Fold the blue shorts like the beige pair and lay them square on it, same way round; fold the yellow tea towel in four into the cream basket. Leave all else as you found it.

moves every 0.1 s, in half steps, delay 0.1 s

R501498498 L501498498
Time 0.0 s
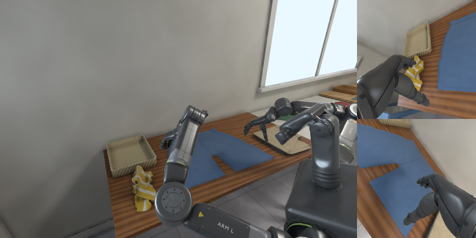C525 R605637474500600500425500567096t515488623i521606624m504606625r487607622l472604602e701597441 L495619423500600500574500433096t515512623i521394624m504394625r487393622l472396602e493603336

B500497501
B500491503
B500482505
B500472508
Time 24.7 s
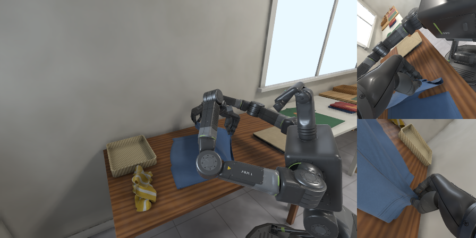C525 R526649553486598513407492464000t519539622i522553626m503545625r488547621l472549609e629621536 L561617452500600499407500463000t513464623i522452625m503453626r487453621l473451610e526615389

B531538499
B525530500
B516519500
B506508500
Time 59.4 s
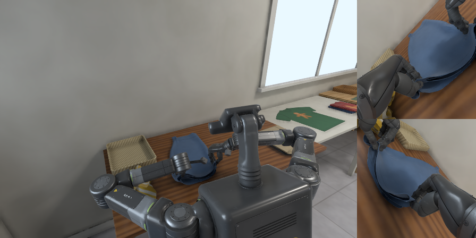C525 R543664457488599509420484558000t515529623i521544623m504544624r488547622l472588610e648623441 L499664436498598517512518402000t517468623i521456623m505457623r487453622l472451609e428632379

hold
R502494501 L498492499498500499500
R503486503498502499500 L498484501
R502478507499504498500 L496474505496500499500
R502472509497506497500 L495468509494500500500
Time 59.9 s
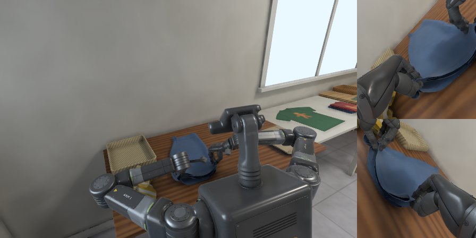C525 R543664457488599509420485558000t515529623i521544623m504544624r488547622l472588610e648623441 L499663437498599517512517402000t517468623i521456623m505457623r487453622l472451609e428631379

R503466513497506495500 L492460514494500500500
R504464518497508495500 L491456518494500500500
R501462519497508495500 L490454520492500498500
R501464521495510495500 L490456522492500498500
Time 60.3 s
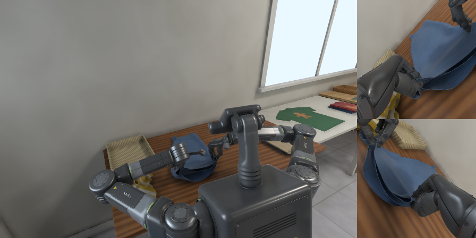C525 R544658460491599507422488562000t515529623i521544623m504544624r488547622l472588610e646620441 L497656439498599512512513402000t517468623i521456623m505457623r487453622l472451609e429627380

R498464522495510495500 L487456525492498498500
R498468524495510495500 L486458527492498500500
R495468528495510495500 L485458531492498500500
R494468531495512495500e475474510 L485462533494498500500
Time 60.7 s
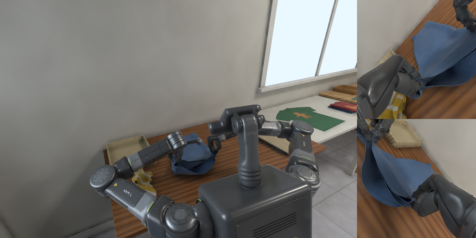C525 R543651464494600505426493567000t515529623i521544623m504544624r488547622l472588610e643616443 L495648444499600507513507401000t517467623i521456623m505457623r487453622l472451609e430622382

R491470533495512495500 L484464537494498500500
R491472533496512493500 L483466539494498500500
R491478535495510495500 L483470539494498498500e513480514
R490480537497512495500 L483474541494498498500
